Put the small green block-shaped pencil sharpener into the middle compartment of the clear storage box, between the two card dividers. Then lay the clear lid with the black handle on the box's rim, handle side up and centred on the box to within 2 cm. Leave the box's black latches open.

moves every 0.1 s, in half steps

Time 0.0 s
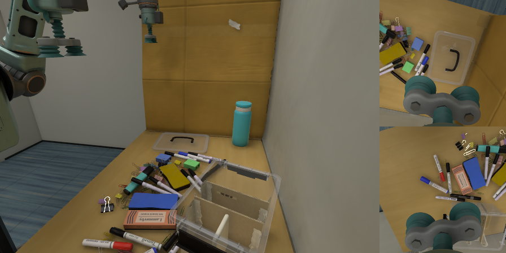C522 R451503331500600500520500598040e380446304 L465496443500600500522500598040e399442415

hold
L504508495500496500500
L512520489500490500500e502502489
L522538479500482500500e509506481
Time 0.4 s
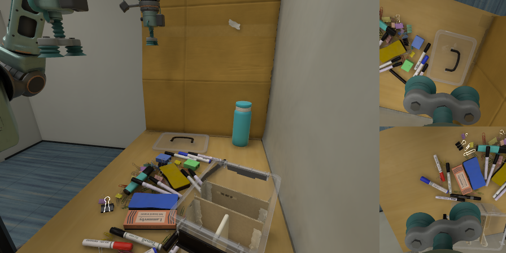C522 R451503332500600500520501598040e380446304 L467499441500600500516500599040e399443414

L531558468500472500500
L538570461500466500500
L542574458498466501500
L541574461498464501500
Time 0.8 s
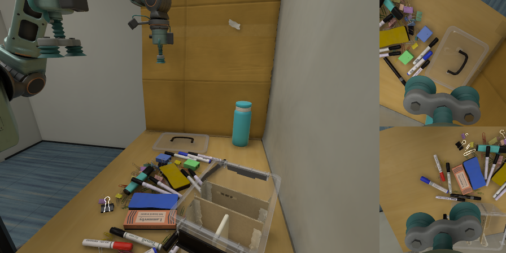C522 R451503331500600500520500598040e380446304 L475514432499600499491501600040e406447408

L541576461500464500500
L540576460500464500500
L540574457500464500500
L542574458500464500500
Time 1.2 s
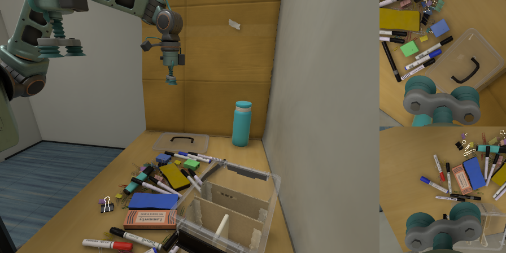C522 R451503331500600500520500598040e380446304 L484531423498600499464500593040e414454405

L541576461500464500500
L541576461500464500500
L540576460500464500500
L542574458499464498500
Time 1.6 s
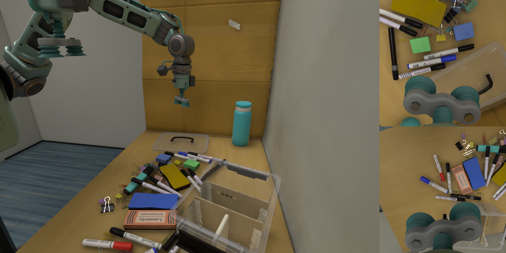C522 R451503331500600500520500598040e380446304 L493548414497600498440500580040e423463404

L542574458499464498500e542552497
L542574458500464500500e542556497
L541576461500464500500e542558500
L538576463499468498500e538558502
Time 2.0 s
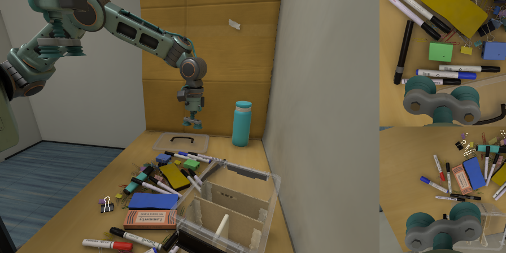C522 R451503331500600500520500598040e380446304 L502565405497600497420499560040e433475404

L533576467499472498500e534560500
L522564479499480498500
L510548490
L502528496499498498500
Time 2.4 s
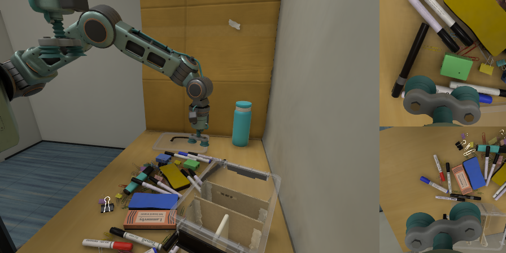C522 R451503331500600500520500598040e380446304 L506578401498600496414500550040e438485404

L500510500
L500500500500500500500
hold
hold
L500510500
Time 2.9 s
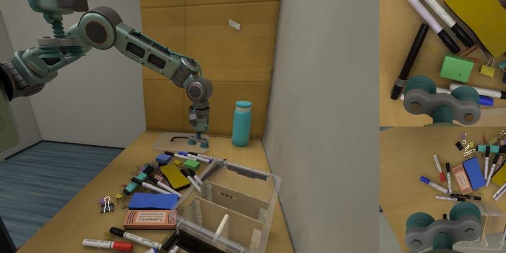C522 R451503331500600500520500598040e380446304 L506579401498600496413500550040e439486404

L499528498
L499548498
L498564497
L499564498
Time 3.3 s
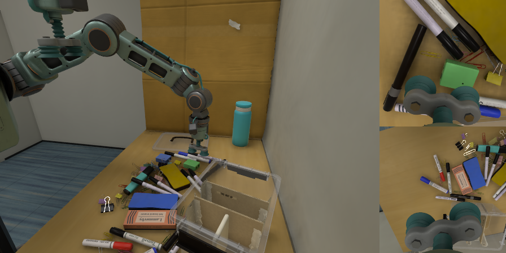C522 R451503331500600500520500598040e380446304 L506588401498600496413500550040e441492403

L499552498
L500536500
L500526500
L500516500
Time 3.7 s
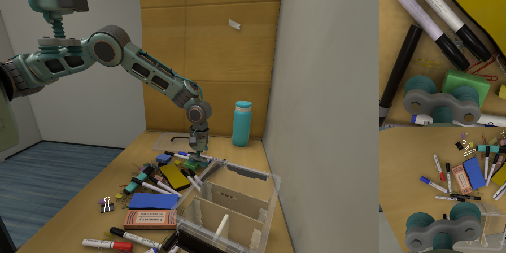C522 R451503331500600500520500598040e380446304 L506597401498600496413500550040e443499403

hold
hold
L499498498500502500460
hold
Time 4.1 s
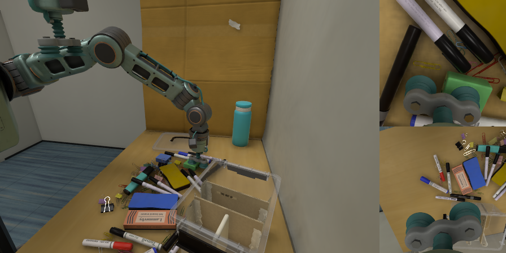C522 R451503331500600500520500598040e380446304 L506598401498600496414500550040e443499403

L500500500
hold
hold
hold
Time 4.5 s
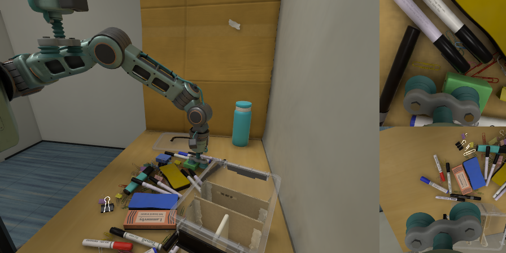C522 R451503331500600500520500598040e380446304 L506598401496600497414498551000e443500403

hold
hold
L500496500
L500486500
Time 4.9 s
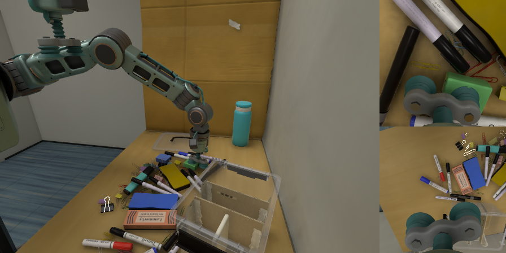C522 R451503331500600500520500598040e380446304 L506598401495600498414497551000e444500403

L500474500
L502458499
L502450499497498492500
L502456499
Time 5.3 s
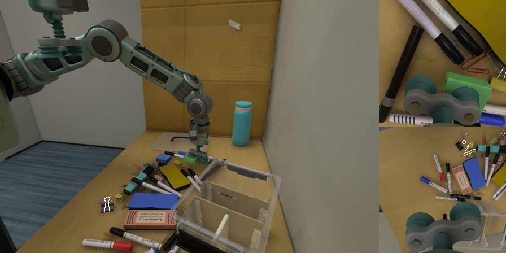C522 R451503331500600500520500598040e380446304 L506590401496600498414498550000e442494403

L501470502
L501486502495500493500
hold
L502500499
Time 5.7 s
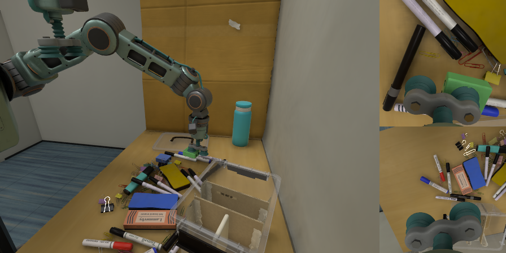C522 R451503332500600500520500598040e380446304 L506586401497600497414499550000e440490403

hold
hold
L500498500495500493500
L500484500
L502466499
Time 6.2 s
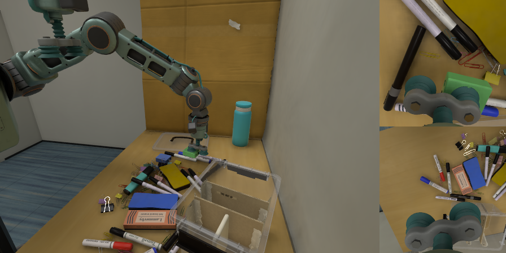C522 R451503331500600500520500598040e380446304 L506585401498600496414500550000e440489403

L503444493
L504428485497500492500e484462492
L507422465496500491500e482462485
L511422446495500489500e481462487
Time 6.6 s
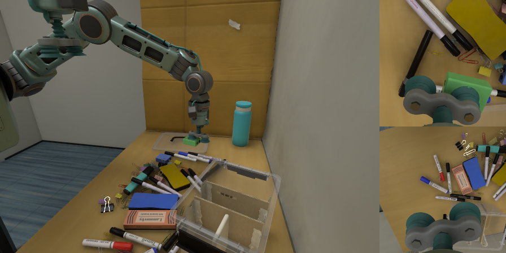C522 R451503332500600500520501598040e380446304 L507570397500600496414502551000e436482402

L517438427492500486500e483474480
L518458411491500484500e489488471
L520478403493500483500e493500466
L522492399492498481500e498510462
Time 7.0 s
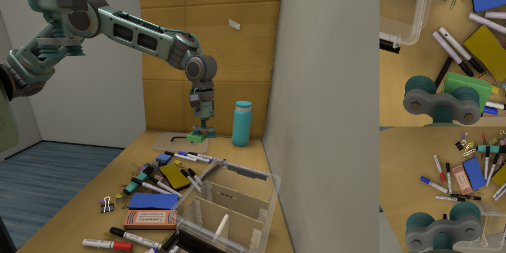C522 R451503331500600500520500598040e380446304 L510560378506600493414509550000e434480396

L523498398492500481500e501516460
L522498399492500481500e501520460
L521500397491500480500e501526460
L521500397492500481500e503534459
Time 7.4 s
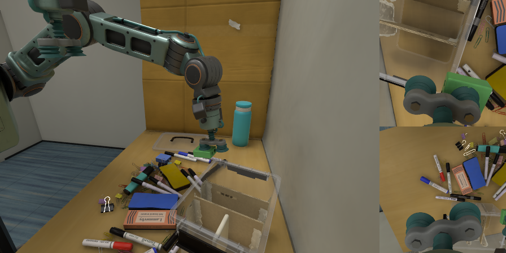C522 R451503331500600500520500598040e380447304 L514560356516598489415519549000e434486387

L521498402492500481500e505536462
L521500412492500481500e506538467
L516500432494500485500e505534477
L509500454494500487500e501522484
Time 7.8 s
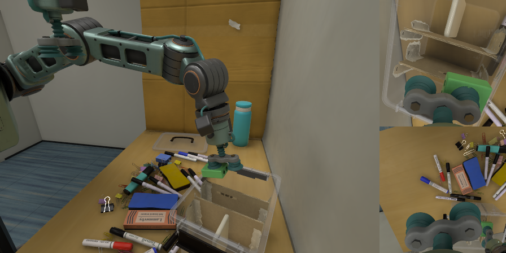C522 R451503331500600500520500598040e380446304 L518560337523596486417527549000e435497380

L505500477e498502494
Le498494497
Le497490500
Le497488500
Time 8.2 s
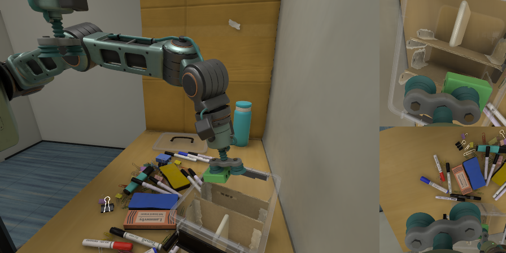C522 R451503332500600500520500598040e380446304 L518559335525596485417529548000e435499379

hold
hold
L504514499498500494500
L506528498501500494500
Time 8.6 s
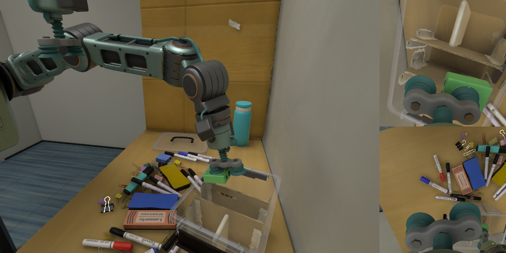C522 R451503331500600500520500598040e380446304 L518561335525596485417529548000e435499379

L507540495501500494500
L507550495500500493500
L503558498
L504562499
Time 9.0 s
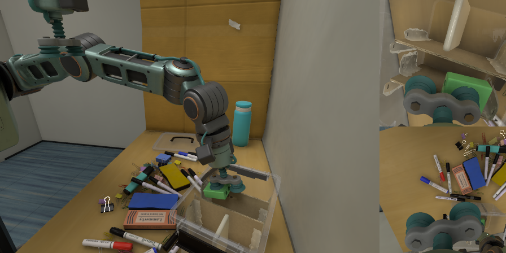C522 R451503331500600500520500598040e380446304 L519571335526596487418528549000e436505377

L503566498
L503564498
L503552498
L503540498
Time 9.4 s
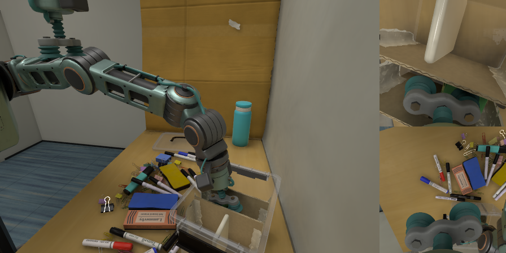C522 R451503331500600500520500598040e380446304 L519585335525596487418528549000e437513377

L503530498
L503522498
L503512498
L503504498500500500530
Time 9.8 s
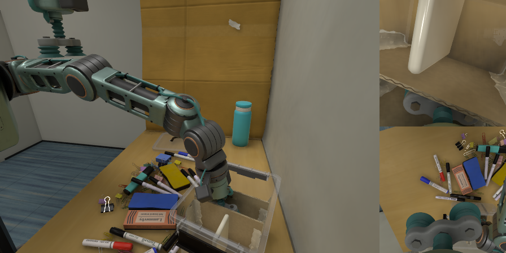C522 R451503331500600500520500598040e380446304 L518590335526596487418529549000e437517377

L503500498
hold
hold
hold
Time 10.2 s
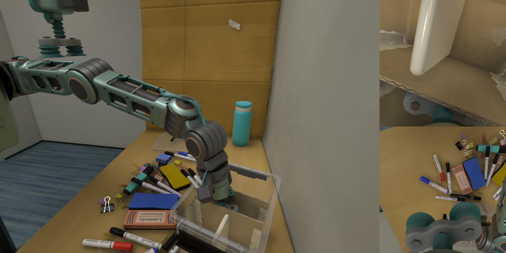C522 R451503331500600500520500598040e380446304 L519590334525596488417528549040e438519377

hold
hold
hold
L500484500
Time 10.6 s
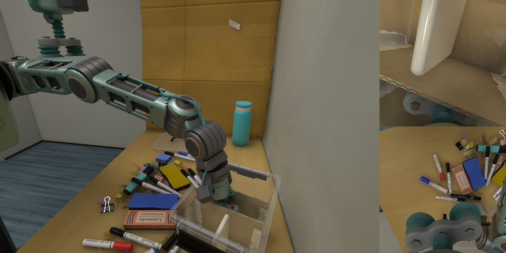C522 R451503331500600500520500598040e380446304 L519590334525596487418528549040e437518377

L500464500
L500444500
L500430500
L500424500e496458505
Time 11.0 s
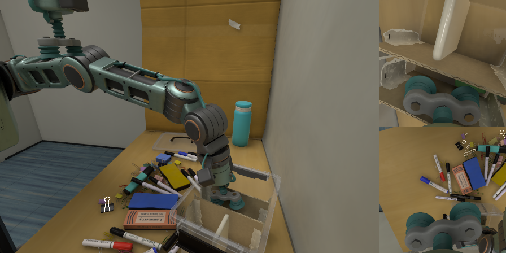C522 R451503331500600500520500598040e380446304 L519579334526596487418529549040e437510377

L497424502e496462505
L496426512501500502500e494452509
L492436527502500503500e491444511
L485462555503502505500
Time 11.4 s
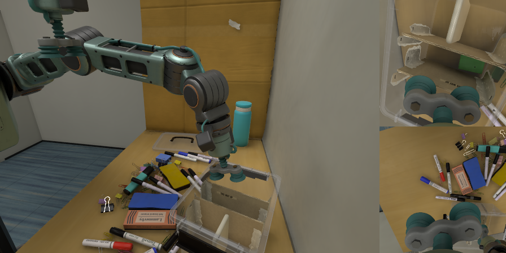C522 R451503331500600500520500598040e380446304 L518563337525596488417528549040e435499379

L478488584506504505500
L473502597507504507500
L473508600507504507500
L474510599509504506500
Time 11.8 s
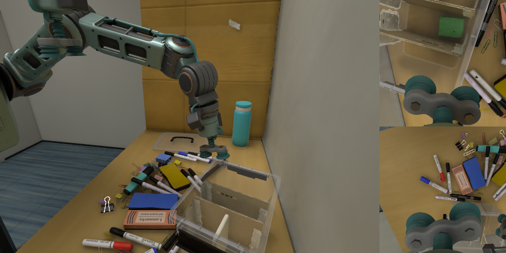C522 R451503331500600500520500598040e380446304 L513562357521597492418522553040e431486381

L474510599509502506500
L471510598509502509500e494480509
L473510600509504509500e497486510
L474510599507504507500e499488513
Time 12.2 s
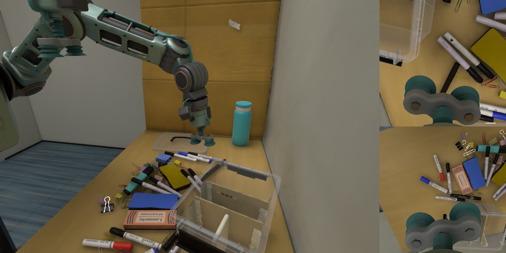C522 R451503331500600500520500598040e380446304 L507565379516599497419515556040e429481383

L474512599507504507500
L474510599509504506500
L474510599509504506500
L473510597507502507500
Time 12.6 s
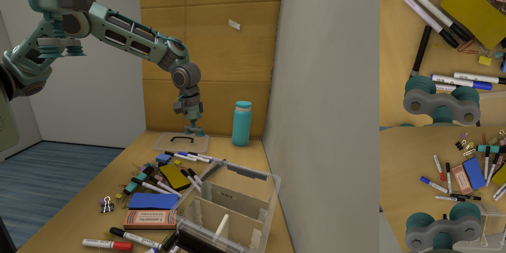C522 R451503331500600500520500598040e380446304 L502567401512599503420508559040e430479387

L471510598509502509500
L473510600510504508500
L474510599509504506500
L473510597507504507500e516512526
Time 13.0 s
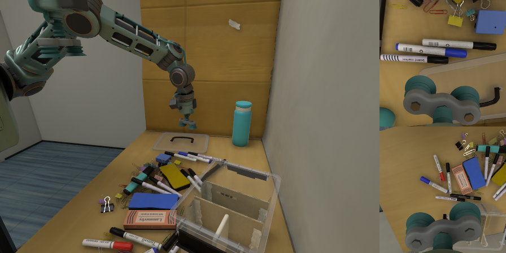C522 R451503331500600500520500598040e380446304 L496569423507599508421500562040e432478393

L475512596507504507500
L478520584507502507500
L483528566506502505500
L488532538
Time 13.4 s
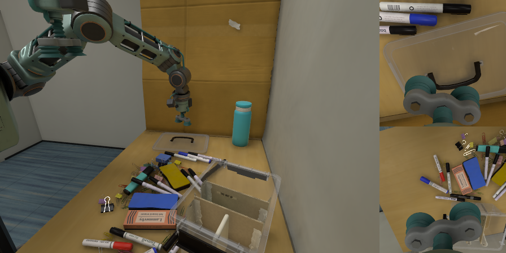C522 R451503332500600500520500598040e380446304 L492574442502599513423494563040e436482399

L496528515
L500518503
hold
hold
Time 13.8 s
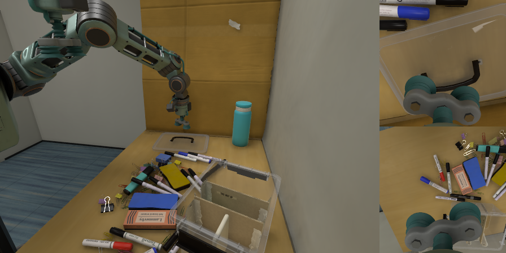C522 R451503331500600500520500598040e380446304 L491578444502599513423493563040e437485400

hold
L502514496
L503532490
L505550487496500501500
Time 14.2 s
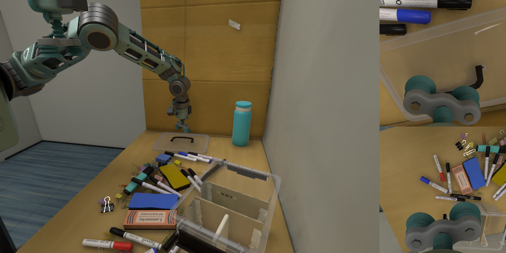C522 R451503331500600500520500598040e380446304 L492583442502599513423493563040e438487400

L507562485
L504566492497500500500
L504560495497500500500e517546503
L500544497e512536499
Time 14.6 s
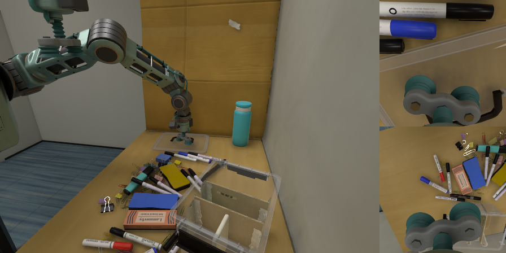C522 R451503332500600500520500598040e380446304 L493596441502599510423495563040e442496401

L499530498e507520503
L499522498
L500518500
L500512500
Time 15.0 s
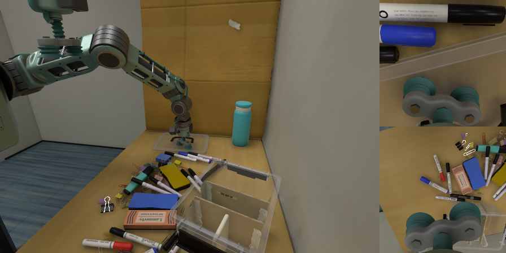C522 R451503331500600500520500598040e380446304 L493601440502599510423495563040e443499402

L500504500
hold
L500500500500500500460
hold
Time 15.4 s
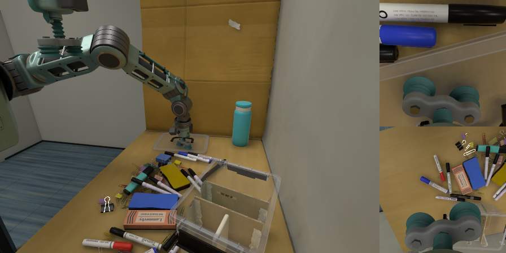C522 R451503331500600500520500598040e380446304 L493601440502599510423495563040e443500402

hold
hold
hold
hold
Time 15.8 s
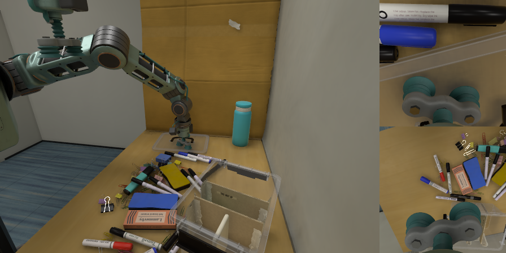C522 R451503331500600500520500598040e380446304 L493601440502599510423495564000e443500402

hold
hold
L500498500
L500484500
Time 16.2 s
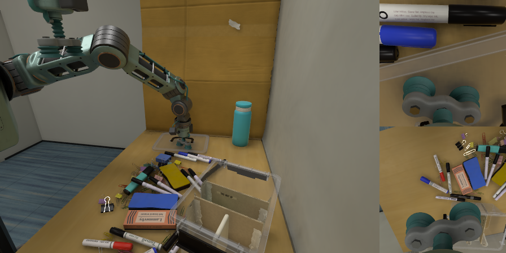C522 R451503331500600500520500598040e380446304 L493601440502600510423495564000e443500402

L500468500
L498452501
L500442500
L499446498
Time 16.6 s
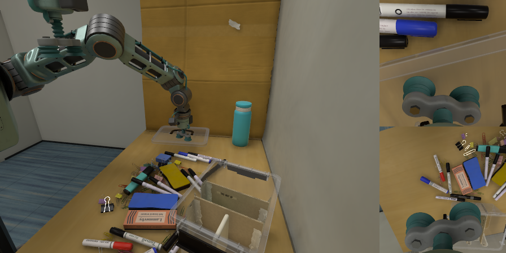C522 R451503331500600500520500598040e380446304 L493590440502600510423496564000e441493402

L500460500
L501480502
L501494502
hold
hold
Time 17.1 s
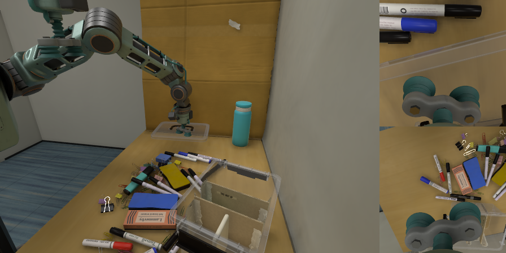C522 R451503331500600500520500598040e380446304 L493586440502600510423495564000e440489402

L499484498
L500464497
L500442490503504500500e484472484
L502428479503510500500e479466478
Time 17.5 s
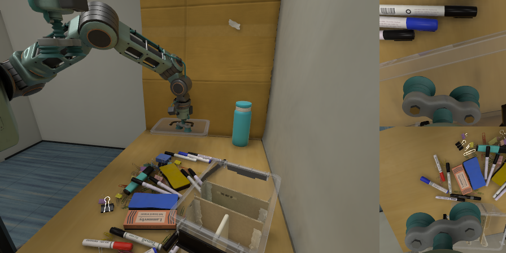C522 R451503332500600500520501598040e380446304 L493579439502599510424495565000e438485400

L507426458503522500500e475462471
L513430435500534500500e472468464
L516450415500544500500
L518472404503552500500
